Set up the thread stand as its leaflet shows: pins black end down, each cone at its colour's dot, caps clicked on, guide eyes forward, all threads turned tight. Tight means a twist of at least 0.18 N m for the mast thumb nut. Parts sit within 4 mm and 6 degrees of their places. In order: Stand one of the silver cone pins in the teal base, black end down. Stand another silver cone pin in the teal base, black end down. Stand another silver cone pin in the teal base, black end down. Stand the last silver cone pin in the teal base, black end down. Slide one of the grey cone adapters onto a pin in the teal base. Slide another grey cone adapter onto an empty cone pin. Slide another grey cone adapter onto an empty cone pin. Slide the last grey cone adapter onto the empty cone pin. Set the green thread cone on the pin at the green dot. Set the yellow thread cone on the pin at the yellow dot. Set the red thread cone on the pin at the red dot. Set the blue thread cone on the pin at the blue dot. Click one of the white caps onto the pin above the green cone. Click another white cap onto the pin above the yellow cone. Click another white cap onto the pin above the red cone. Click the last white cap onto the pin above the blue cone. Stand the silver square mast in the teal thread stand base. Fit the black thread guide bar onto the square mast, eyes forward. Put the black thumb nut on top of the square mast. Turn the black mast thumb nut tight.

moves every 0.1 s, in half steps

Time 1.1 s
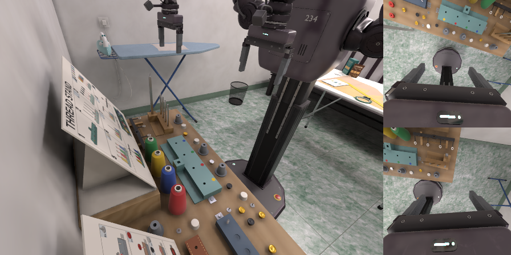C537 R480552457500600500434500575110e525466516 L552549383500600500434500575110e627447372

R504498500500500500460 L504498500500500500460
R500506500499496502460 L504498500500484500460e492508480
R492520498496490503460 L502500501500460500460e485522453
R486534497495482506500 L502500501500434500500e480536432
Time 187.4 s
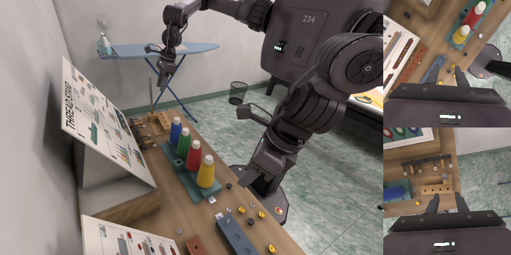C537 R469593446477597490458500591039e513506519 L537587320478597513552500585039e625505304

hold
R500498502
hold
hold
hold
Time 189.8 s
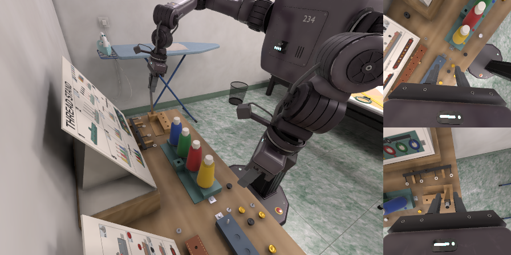C537 R460593441476597490461500592030e509505512 L537587320478597513552500585039e626505304

hold
hold
hold
hold
hold
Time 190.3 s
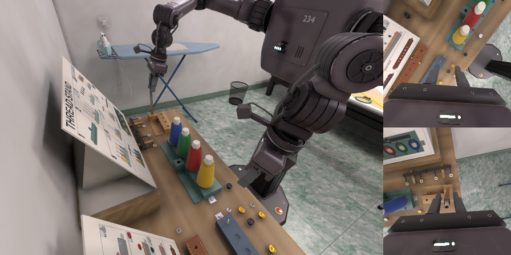C537 R460593442476597490461500592030e509505512 L537587320478597513552500585039e626505304

hold
hold
hold
hold
R502496500
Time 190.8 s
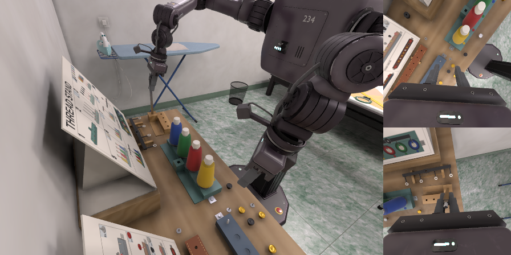C537 R460593442476597490461500592009e509505512 L537587320478597513552500585039e626505304

R502486500
R502474500
R504468501
R504466501
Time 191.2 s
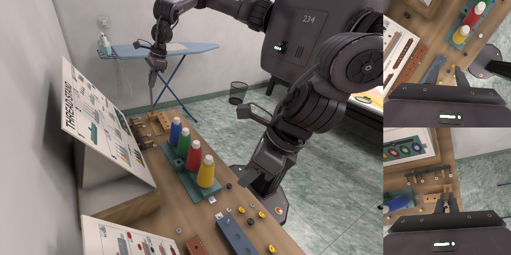C537 R460588442476597490461500592009e510504513 L537587320478597513552500585039e626505304

R502464500
R502464499e501482494
R499456496
R496448489
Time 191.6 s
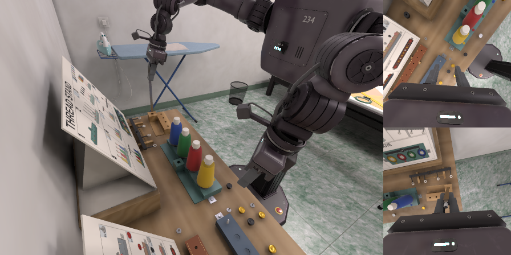C537 R460579441476597489461500592009e511500513 L537587320478597513552500585039e626506304

R493450470
R490460446500498500500
R494468422
R501478408500498500500
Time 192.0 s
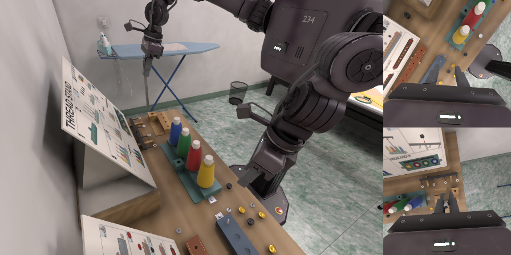C537 R458571427476597489460500592009e507496503 L537587320478597513552500586039e626505304

R511484400500496502500e480478409
R522488400
R529490404500496502500
R535494405
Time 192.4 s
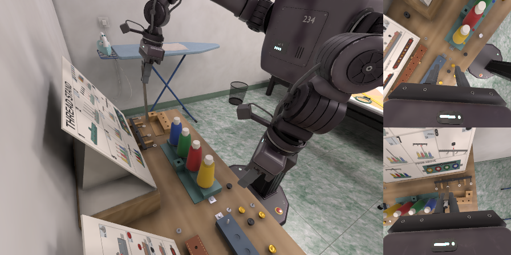C537 R462569405476596489457500590009e504492484 L537587320478597513552500585039e626505304

R539496406498496500500e503486410
R544500410e513476413
R549500413500496500500
R557502417
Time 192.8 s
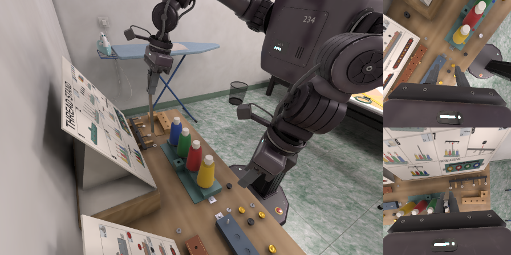C537 R472569385477597489455500589009e506489466 L537587320478597513552500585039e626505304

R562506420500496500500
R567508427e519506428
R571514437498496501500e520506435
R573520445e517512444
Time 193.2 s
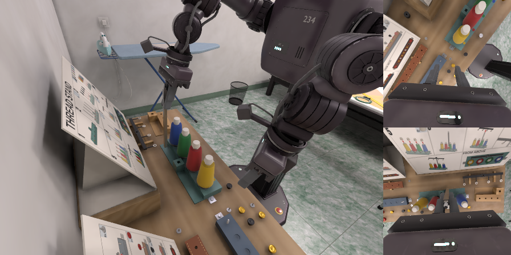C537 R487572368476596488453500588009e509490451 L537587320478597513552500586039e626505304

R564528464498498500500e513518456
R550536481
R530534493
R514526501500498500500
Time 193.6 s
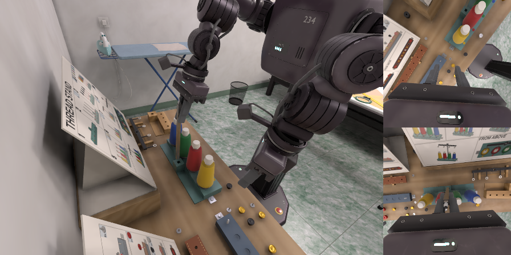C537 R496580364477596487452500588009e511494445 L537587320478597513552500585039e626506304

R505514505
R503504505
hold
R501498502
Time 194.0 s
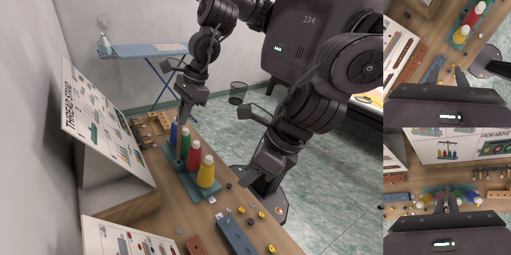C537 R496581364477596487451500587009e511495445 L537587320478597513552500585039e626506304

hold
hold
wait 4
R501502504
R503506507500496500500
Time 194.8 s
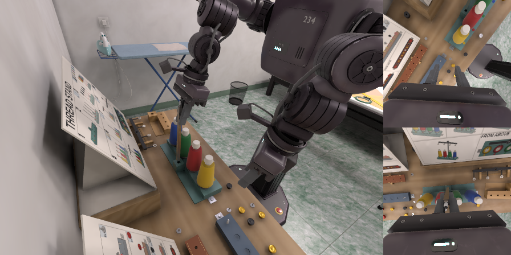C537 R496581364477596487451500587009e511495444 L537587320478597513552500585039e626506304

R504510507500494498500
R503510507
R503510505500498500500
R503508503
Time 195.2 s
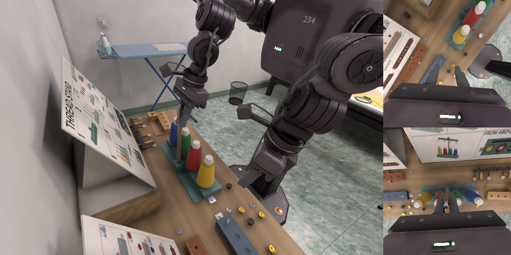C537 R496584365478597487449500586009e510496445 L537587320478597513552500585039e626506304

R501508502
R501508502
R501510504
R501510504
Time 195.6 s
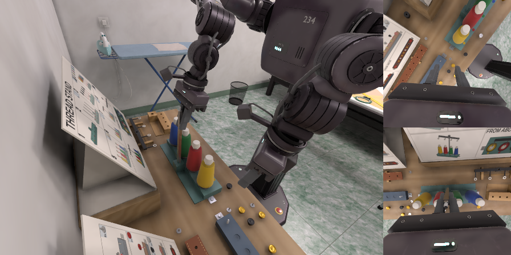C537 R497586365478597487449500586009e510497445 L537587320478597513552500585039e626506304

R501508504
R501508502
R501510502
R501510502
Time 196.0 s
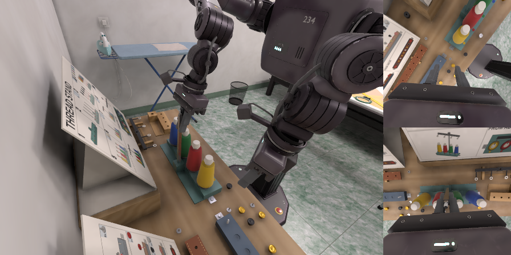C537 R497589365478597487449500586009e509499444 L537587320478597513552500585039e626506304

R501508502
R501508504
R501508504
R501510504
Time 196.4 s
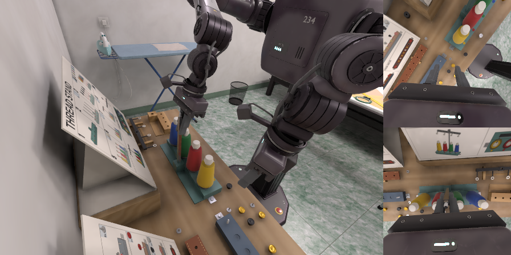C537 R497591365478597487449500586009e509500444 L537587320478597513552500585039e626506304

R501510502
R501508502e504500493
hold
hold
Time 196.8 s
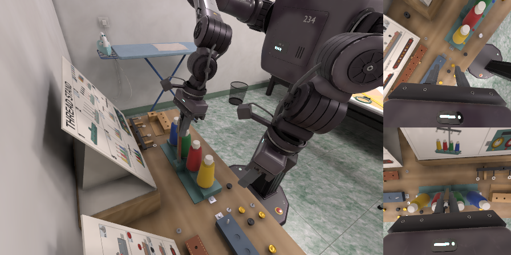C537 R497593365478597487449500586009e509500444 L537587320478597513552500585039e626505304

hold
R500498502
hold
hold
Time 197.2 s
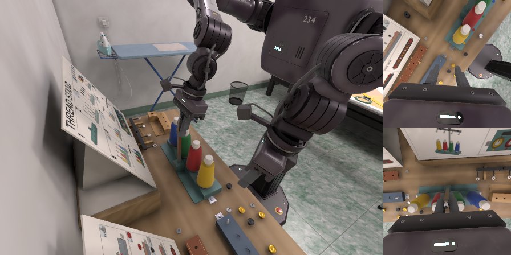C537 R496593364478597487449500586009e510500443 L537587320478597514552500585039e626505304

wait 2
R501500504500500500540
R501500504500500500540
R501500504500500500540
R501500504500500500540
R501498502500500500540
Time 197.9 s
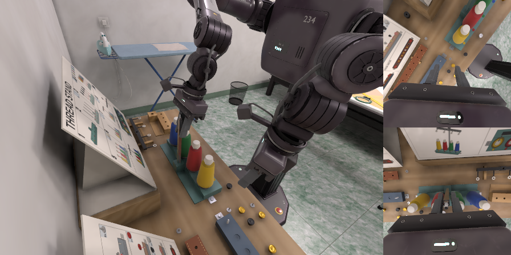C537 R497593365478597487449500586026e509500443 L537587320478597513552500585039e626505304

R501498502500500500540
R501498502500500500540
R501498502500500500540
hold
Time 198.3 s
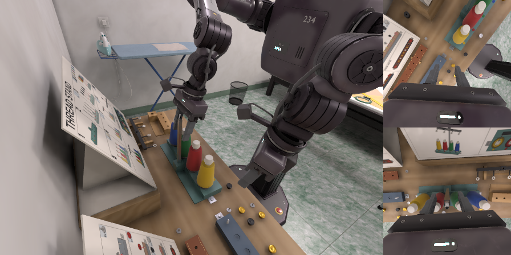C537 R497593364478597487449500586060e510500443 L537587320478597513552500585039e626505304

hold
R501498504
hold
R510498509
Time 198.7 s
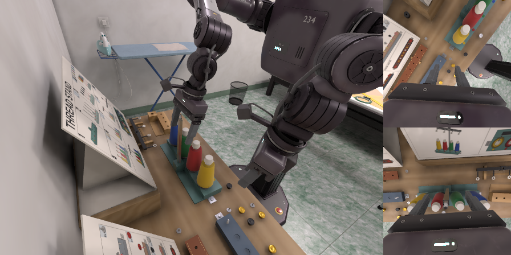C537 R497593365478597487449500586089e510500443 L537587320478597513552500585039e626505304

R527500517
R539500526
R546498531
R539494534
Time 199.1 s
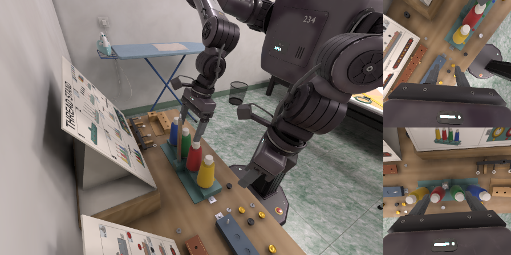C537 R503593368478597487449500586089e508500446 L537587320478597514552500585039e626505304

R526486537
R502480544500500498500e490484535
R476478550e489480545
R452482556500502498500
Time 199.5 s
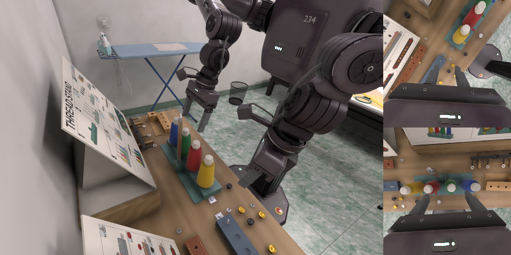C537 R505589378478597487449500586089e506496455 L537587320478597514552500585039e626505304

R434486560
R422492560501500496500
R420502559503500497500
R419512557502502499500e492508541
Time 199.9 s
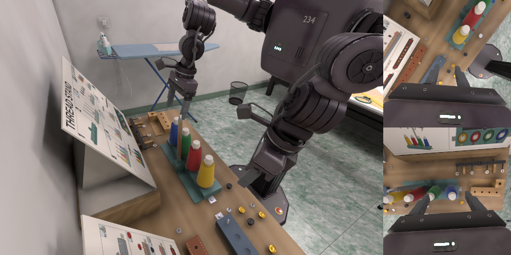C537 R488588390481597488449500586089e503497469 L537587320478597513552500585039e626505304

R419518555502502499500e494508534
R420524553500502498500e495512530
R422534551501502496500
R424542550
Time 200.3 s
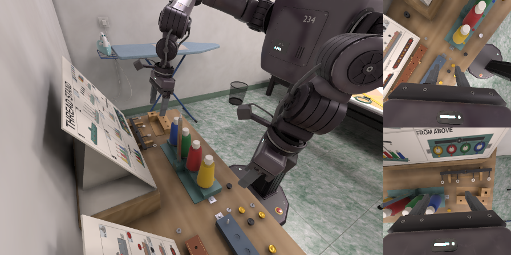C537 R471594401483598490450500587089e502499476 L537587320478597513552500586039e626505304

R429550547502502499500
R438562543
R447570535500500498500
R459572527e495540476
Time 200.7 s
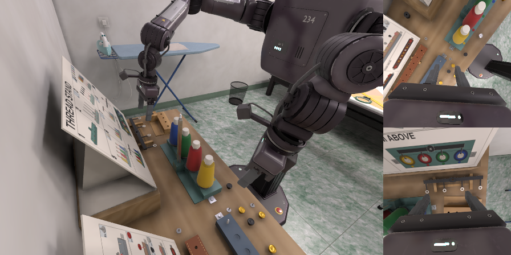C537 R456607410484598491451500587089e500507477 L537587320478597513552500585039e626505304

R475568519500502500500
R487554511
R497536505
R500520502500500500500
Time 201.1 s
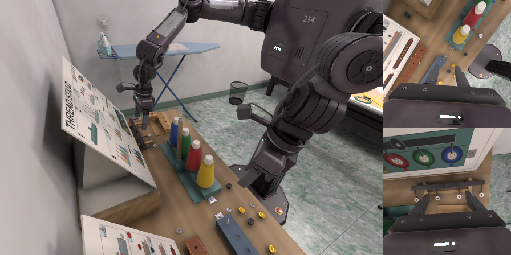C537 R452620413485598491452500588089e500514474 L537587320478597513552500585039e626505304

R501510502
hold
R501502502
hold
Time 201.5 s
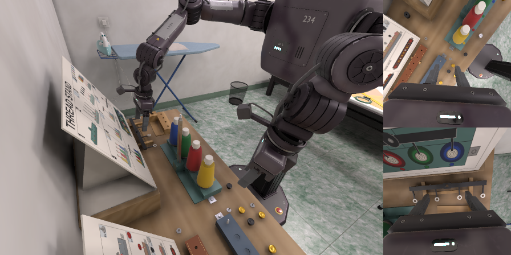C537 R452621413485598492452500588089e500515473 L537587320478597513552500585039e626505304

hold
hold
R501514502
R501530502
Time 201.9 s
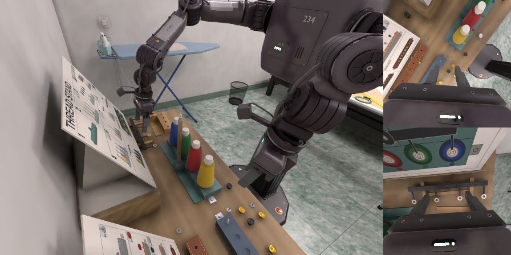C537 R452624413485599492452500588089e500516473 L537587320478597513552500585039e626505304

R501538504
R501538504500500502500
R501532502
R503524503
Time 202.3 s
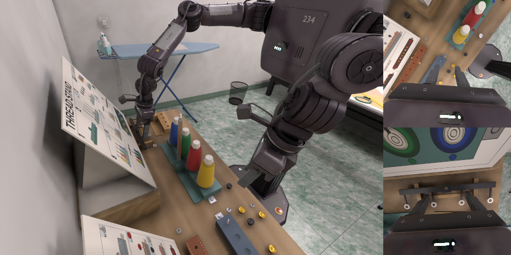C537 R452632413484598492452500588089e500521471 L537587320478597513552500585039e626505304

R502512500
hold
R501498502
hold
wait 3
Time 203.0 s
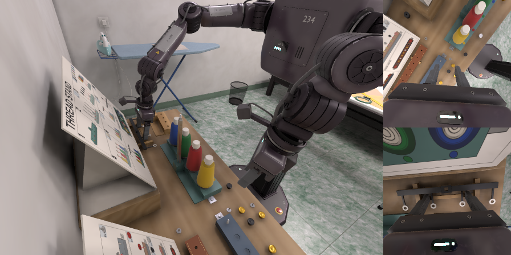C537 R452633413484598491452500588089e500523470 L537587320478597513552500585039e626505304

R500498502
hold
R501498502
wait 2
R501498502500500500494
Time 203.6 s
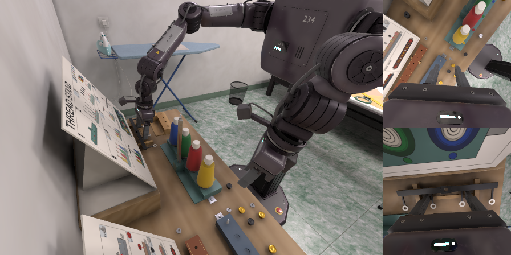C537 R452633413484598491452500588089e500523470 L537587320478597513552500585039e626505304

hold
hold
R501498502500500500494
hold
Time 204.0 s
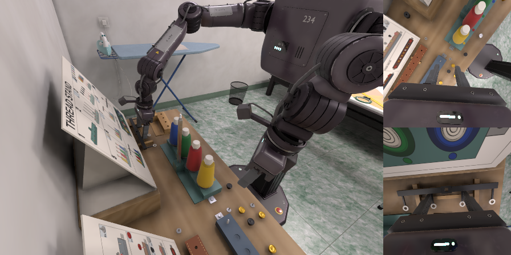C537 R452633413484598492452500588078e500523470 L537587320478597513552500585039e626505304

R501498502500500500494
hold
hold
R503490503e500492492
R503472503
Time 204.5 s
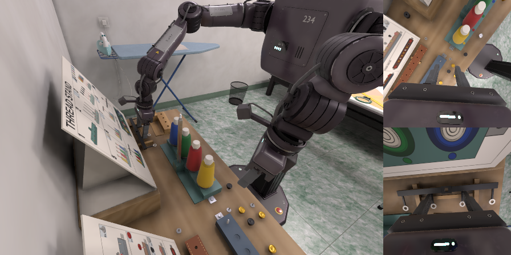C537 R452632413484598492452500588077e500522470 L537587320478597513552500585039e626505304

R504450501
R504432499
R510418494
R515404487e503448507
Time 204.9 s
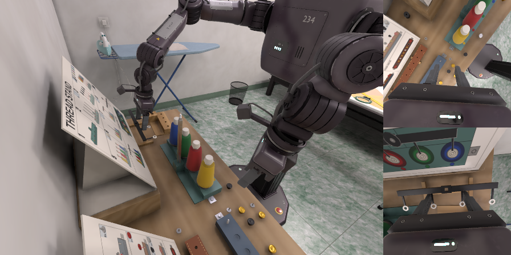C537 R452618413484598491452500588077e500514474 L537587320478597513552500585039e626505304

R523400483e505444503
R528400478e507450497
R534402471e508454492
R537406466e510456484
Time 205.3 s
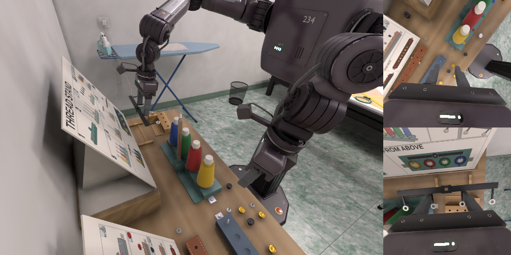C537 R458597407484598491452500588077e501501476 L537587320478597513552500585039e626505304

R542412461e511458478
R547416456
R553420451
R556428447
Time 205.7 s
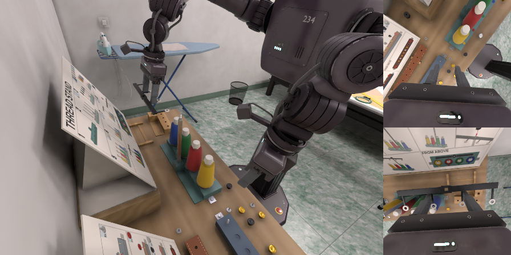C537 R468578397484598492452500588077e504492471 L537587320478597513552500585039e626505304

R560436444
R563444441e521470447
R569452436e531460439
R571460433e534466434
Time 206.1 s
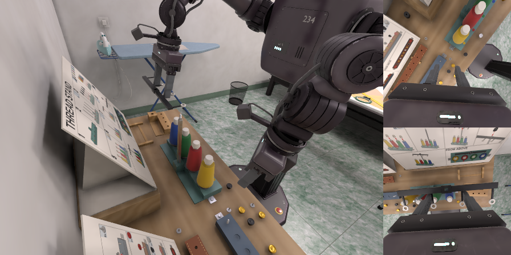C537 R482566383484598492452500588077e509485461 L537587320478597513552500585039e626505304

R571476435e528484435
R566492438e523500438
R555510449e519510445
R539528464e512518458
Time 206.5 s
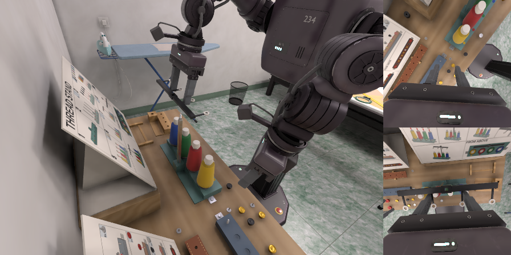C537 R496564369484598492452499588077e514483448 L537588320478597513552500586039e626505304

R525534479
R512532493
R506524499
hold
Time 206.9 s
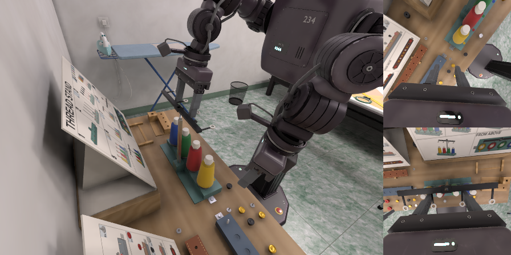C537 R499571366485598492452500588077e514486445 L537587320478597513552500585039e626505304

hold
R501498504
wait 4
R501498504
hold
R501498504
hold
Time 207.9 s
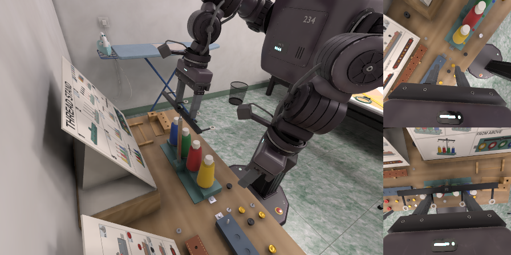C537 R499571366484598492452500588077e514487445 L537587320478597513552500585039e626506304

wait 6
R503502505
R505506505500504500500
R507508506
R507508506500504500500
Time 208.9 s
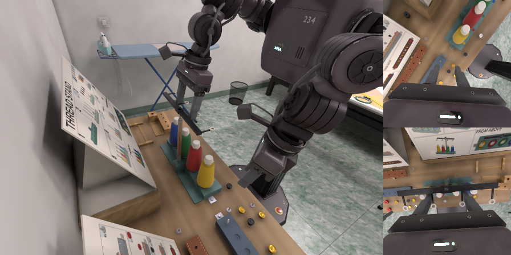C537 R500572366484598492453500588077e514487445 L537587320478597513552500585039e626506304

R505510505
R503510505
R501510504
R501510502
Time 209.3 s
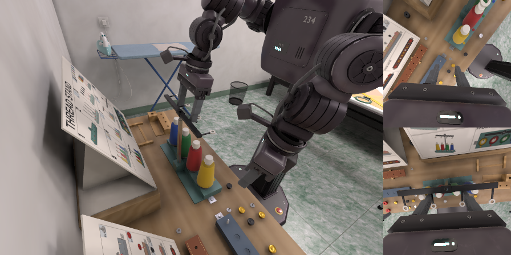C537 R500575367484598492454500589077e513489444 L537587320478597513552500585039e626506304

R501510502
R501510502
R501508504498502501500
R501508504
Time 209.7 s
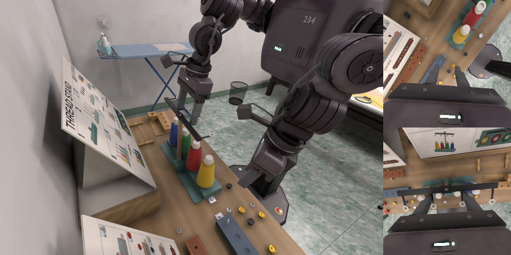C537 R500577367484598492455500589077e513490444 L537587320478597514552500585039e626506304

R501510504500500500500
R503512505
hold
R501512504
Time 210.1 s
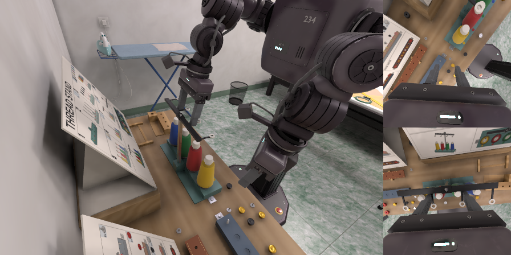C537 R501578367483598491455500589077e512490444 L538587320477596513552500586039e626505304

hold
hold
R503504507503500497500
R503496507
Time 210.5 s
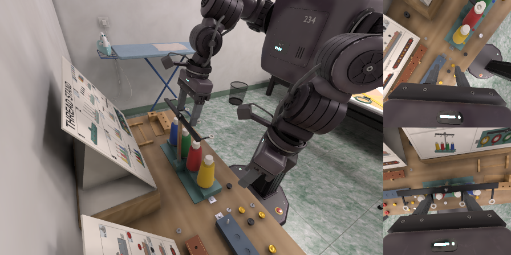C537 R500578367483598492455500589077e512491444 L537587320478597513552500585039e625506304

R501494504503500497500
hold
hold
hold
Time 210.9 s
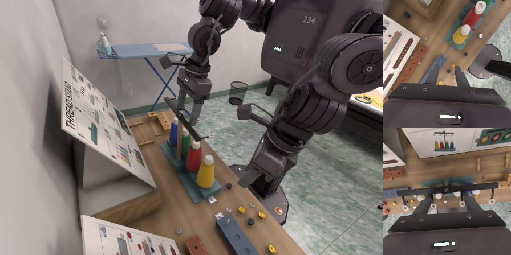C537 R500577367485599493455499589077e513490444 L537587320478597514552500585039e626506304

hold
hold
hold
hold
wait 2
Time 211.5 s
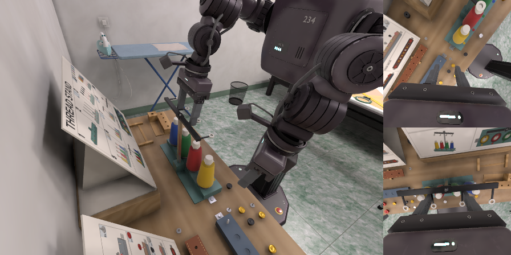C537 R500577367485599493455499589077e513490444 L537587320478597513552500585039e626506304

R503486505500502500500
R501474504500506498500
R501470502501506496500e510486492
R501474502501504496500
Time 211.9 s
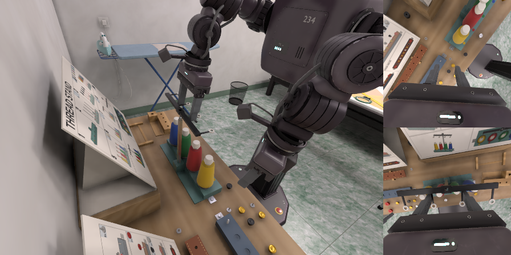C537 R500572367487599494458500591077e514488444 L537587320478597513552500585039e626505304

R501484502
hold
hold
hold
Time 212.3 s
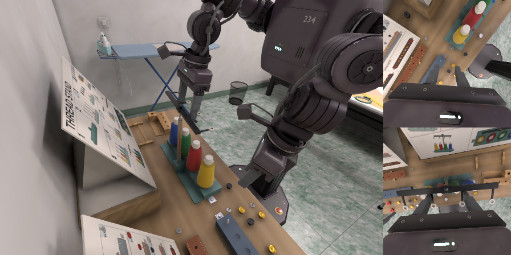C537 R500571367487599494458500591077e514487443 L537587320478597513552500585039e626505304

hold
hold
hold
hold
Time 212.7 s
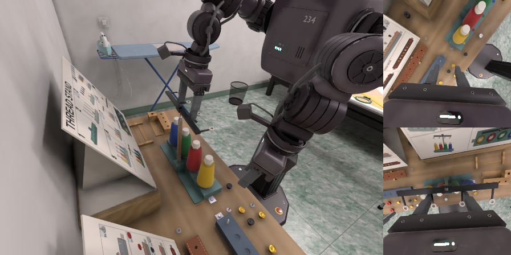C537 R500571367487599494458500591077e514487443 L537587320478597513552500585039e626505304

hold
hold
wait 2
R501500504
R501504504500502500500
